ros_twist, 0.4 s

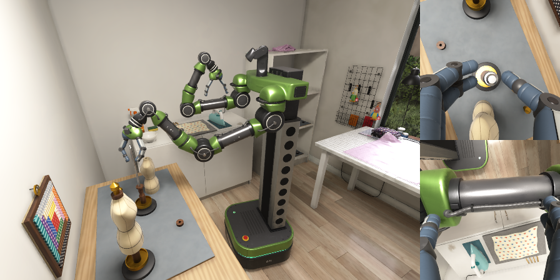R 252 -230 1283, 0 0 -100, 100 0 0, 126, tips 0 -75 146, 12 74 147, -12 74 147. L 769 281 1143, 11 50 -86, 98 -22 0, 30, tips 0 24 146, 12 -23 147, -12 -23 147. Base. Camera 575 1137 1599, -17 -89 -43, -98 21 -5

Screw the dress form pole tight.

right_twist: {linear: {x: 0.001, y: -0.002, z: -0.001}, angular: {x: 0.00, y: 0.00, z: 0.00}}
right_gripper: {position: 0.126}
right_thumb: {thumb_x: 0.000, thumb_y: 0.000, thumb_z: 0.000}
right_index: {index_x: 0.000, index_y: 0.000, index_z: 0.000}
right_middle: {middle_x: 0.000, middle_y: 0.000, middle_z: 0.000}
left_twist: {linear: {x: 0.005, y: -0.002, z: 0.014}, angular: {x: 0.40, y: 0.01, z: 0.84}}
left_gripper: {position: 0.030}
left_thumb: {thumb_x: 0.000, thumb_y: 0.000, thumb_z: 0.000}
left_index: {index_x: 0.000, index_y: 0.000, index_z: 0.000}
left_middle: {middle_x: 0.000, middle_y: 0.000, middle_z: 0.000}
cmd_vel: {linear: {x: 0.000, y: 0.000}, angular: {z: 0.000}}
